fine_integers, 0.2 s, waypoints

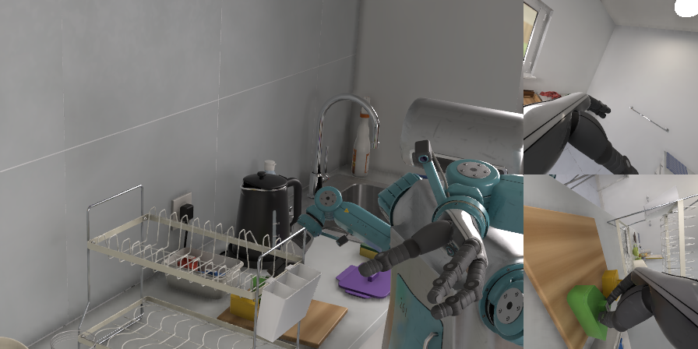R 233 -572 70, 47 -30 -83, 55 84 1, 6, tips 15 32 124, 16 63 125, 7 44 74. L 387 478 564, 89 30 -34, 27 -95 -13, 96, tips 15 12 123, 21 -106 124, 4 -106 125. Base. Camera 750 1255 956, -24 -92 -32, -97 24 5
23305,-57206,6958,7357,24538,-2082,613,1504,3219,12441,1556,6300,12506,650,4366,7396,38722,47810,56353,-23674,-2236,-16245,9600,1513,1195,12310,2122,-10566,12424,405,-10620,12529,0,0,0

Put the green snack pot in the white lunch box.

23292,-57208,6948,7356,24541,-2087,82,1508,3701,12442,1557,6004,12504,643,4301,7309,38734,47809,56381,-23673,-2236,-16246,9600,1513,1195,12310,2122,-10566,12424,405,-10620,12529,-1,-1,0
